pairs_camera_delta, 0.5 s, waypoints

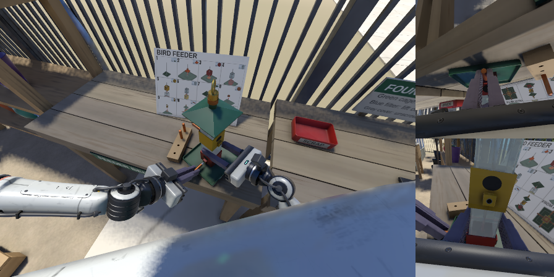R 12 29 531, -71 -39 59, 68 -59 43, 52. L -51 121 539, 52 -7 85, -73 -55 40, 11. Base. Head -12 54. Camera 541, 0 -59 -81

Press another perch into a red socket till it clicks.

R: position x=+0 y=+0 z=-1 rotation rx=+0.1 ry=+0.0 rz=-0.1 grip=-7 | L: position x=+9 y=-7 z=+5 grip=-11 | base forward=+0 left=+0 turn_left=+0.0
